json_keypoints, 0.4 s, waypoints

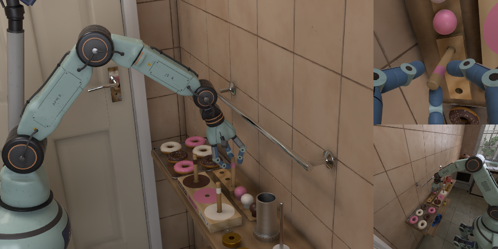R 585 -17 121, 32 0 -95, -78 57 -26, 30, tips 0 -23 146, 20 12 147, -20 12 146. Base. Camera 233 -1442 903, 14 90 -40, 98 -18 -7
{"arm": {"points": [546.8, -17.2, 234.6, 604.8, -31.7, 127.5, 565.8, -3.0, 114.3], "thumb": [0.0, -23.3, 146.1], "index": [20.1, 11.6, 146.6], "middle": [-19.8, 11.5, 146.4]}, "base": [0.0, 0.0, 0.000]}

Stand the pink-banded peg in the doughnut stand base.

{"arm": {"points": [547.5, -17.0, 234.9, 600.0, -28.2, 125.9, 570.3, -6.4, 116.1], "thumb": [0.0, -16.6, 146.1], "index": [13.9, 7.5, 146.7], "middle": [-13.7, 7.4, 146.5]}, "base": [0.1, -0.2, 0.000]}
